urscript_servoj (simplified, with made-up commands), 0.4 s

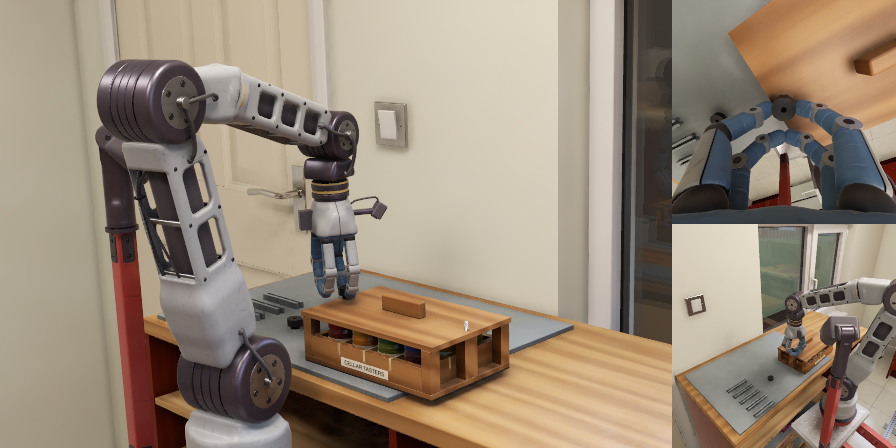R joints -18 -22 132 0 69 128, 556 74 110, 0 0 -100, -34 -94 0, 20, tips 18 -18 146, 18 18 146, -18 6 142, -18 -5 142. Torso joints 246. Base. Camera -418 -1314 601, 56 80 -22, 81 -59 -5
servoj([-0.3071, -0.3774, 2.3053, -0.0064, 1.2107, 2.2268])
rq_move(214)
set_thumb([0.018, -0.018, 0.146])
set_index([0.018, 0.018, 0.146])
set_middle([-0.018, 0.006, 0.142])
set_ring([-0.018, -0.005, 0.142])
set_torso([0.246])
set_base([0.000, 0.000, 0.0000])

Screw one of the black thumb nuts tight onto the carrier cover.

servoj([-0.3291, -0.3508, 2.2869, -0.0035, 1.2005, 2.9106])
rq_move(244)
set_thumb([0.018, -0.003, 0.139])
set_index([0.018, -0.005, 0.136])
set_middle([-0.018, -0.004, 0.137])
set_ring([-0.018, 0.005, 0.137])
set_base([0.000, 0.000, 0.0001])
